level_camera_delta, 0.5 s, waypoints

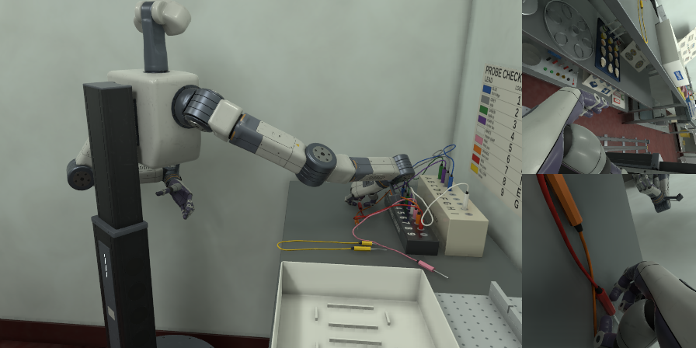R 348 589 1457, 6 83 56, -99 0 11, 11, tips 17 29 107, 17 66 108, 7 43 74, -10 40 66, -21 39 60. L -299 576 1449, -24 4 -97, -87 -46 20, 96, tips 15 12 123, 21 -106 124, 4 -106 125, -13 -107 122, -28 -104 102. Base. Camera 591, 0 31 95, 100 -1 0

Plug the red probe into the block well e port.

R500506500500500500501t500499500i500501500m500500500r500500500l501500499 L500500500 B500500500
